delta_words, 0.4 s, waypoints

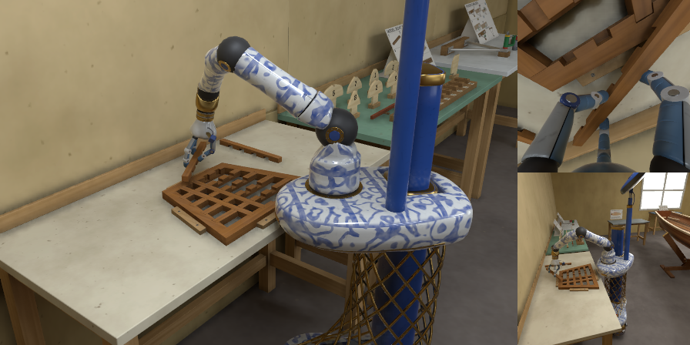R -212 733 1714, -17 98 2, -98 -18 10, 67, tips 0 0 141, 53 33 148, -53 32 148. Base. Camera 791, 0 42 91, 100 1 0

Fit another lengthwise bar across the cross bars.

R right 36 near 37 ccw 16 tipleft 1 close 2t500507495i503484497m499484499 B500500500
